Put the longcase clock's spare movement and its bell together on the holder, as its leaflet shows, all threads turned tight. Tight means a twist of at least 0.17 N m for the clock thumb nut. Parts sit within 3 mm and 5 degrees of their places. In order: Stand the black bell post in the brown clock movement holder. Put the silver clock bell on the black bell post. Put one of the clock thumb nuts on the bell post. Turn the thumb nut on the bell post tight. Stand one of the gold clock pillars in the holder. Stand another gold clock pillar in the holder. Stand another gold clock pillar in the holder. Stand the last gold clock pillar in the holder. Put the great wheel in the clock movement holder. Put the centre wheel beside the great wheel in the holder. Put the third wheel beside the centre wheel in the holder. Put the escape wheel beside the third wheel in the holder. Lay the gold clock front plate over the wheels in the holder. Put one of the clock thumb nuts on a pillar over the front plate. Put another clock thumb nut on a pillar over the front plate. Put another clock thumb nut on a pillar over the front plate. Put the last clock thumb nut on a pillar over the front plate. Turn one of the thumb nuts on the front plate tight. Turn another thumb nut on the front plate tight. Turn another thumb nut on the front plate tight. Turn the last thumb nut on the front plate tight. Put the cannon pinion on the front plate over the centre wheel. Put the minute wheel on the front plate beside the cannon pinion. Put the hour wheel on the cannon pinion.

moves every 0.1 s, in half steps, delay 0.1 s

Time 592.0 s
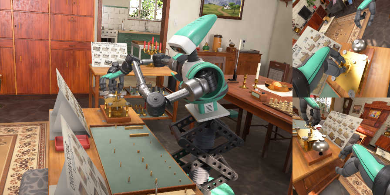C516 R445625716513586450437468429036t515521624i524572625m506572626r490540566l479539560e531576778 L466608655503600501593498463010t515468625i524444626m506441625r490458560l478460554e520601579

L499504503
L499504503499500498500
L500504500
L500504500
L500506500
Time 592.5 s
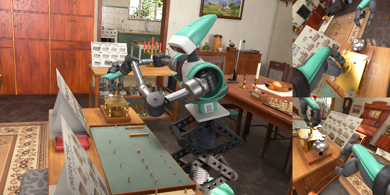C516 R445625716513586450437468429036t515521624i524572625m506572626r490540566l479539560e531576778 L465609655504600501593496463010t515468625i524444626m506441625r490458560l478460554e520601579

L500506500t501493498
L502506499
L502506499m500502499
Lt502494498
L500508500t502493498m500503499r500500499
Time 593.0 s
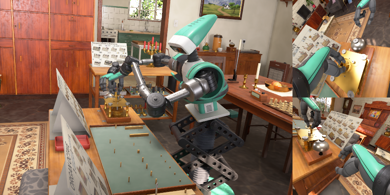C516 R445625716513586450437468429036t515521624i524572625m506572626r490540566l479539560e531576778 L465610655504600501593497463009t514467624i524444626m506441625r490458560l478460554e521602579

Ll500500499
hold
hold
L502500499
L502494499
L500488500
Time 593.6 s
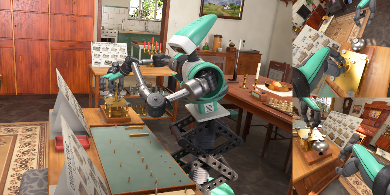C516 R445625716513586450437468429036t515521624i524572625m506572626r490540566l479539560e531576778 L465610655504600501593497463009t514467624i524444626m506441625r490458559l478460554e521602579

L500486500t502495499m500502500
L502490499r500500501l501500501
hold
L500498500
hold
